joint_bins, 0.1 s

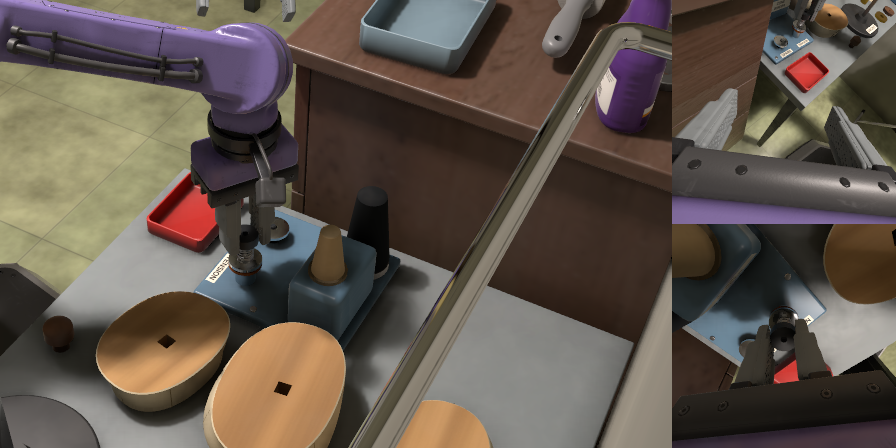R joints 111 -15 51 49 110 88 46, 559 88 79, 0 0 -100, -37 -93 0, 25. L joints 128 139 66 143 86 81 -50, 351 322 158, 58 -59 -56, -64 -76 14, 94. Torso joints 605. Camera 1088 -497 838, -42 59 -68, 78 62 6

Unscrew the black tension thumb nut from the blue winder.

127 129 131 128 124 129 86 0 128 128 128 128 128 128 128 255 128
